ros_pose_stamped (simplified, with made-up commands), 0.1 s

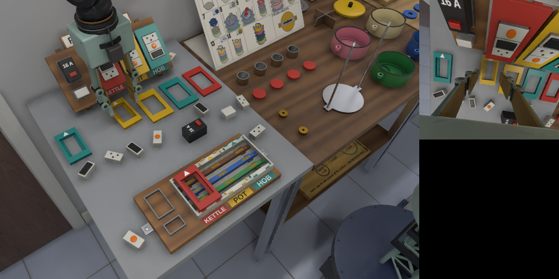R 616 -780 64, -1 2 -100, -100 -5 1, 66. Base. Camera 829 -112 747, -38 -48 -79, -80 61 1
pose: {position: {x: 0.6163, y: -0.7801, z: 0.0637}, orientation: {x: -0.725, y: 0.688, z: 0.010, w: 0.005}}
gripper: {position: 0.0656}
base: {forward: 0.0000, left: 0.0000, turn_left: 0.000}

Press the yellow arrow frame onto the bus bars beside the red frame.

pose: {position: {x: 0.6177, y: -0.7860, z: 0.0545}, orientation: {x: -0.725, y: 0.689, z: -0.001, w: -0.001}}
base: {forward: -0.0001, left: -0.0001, turn_left: 0.000}
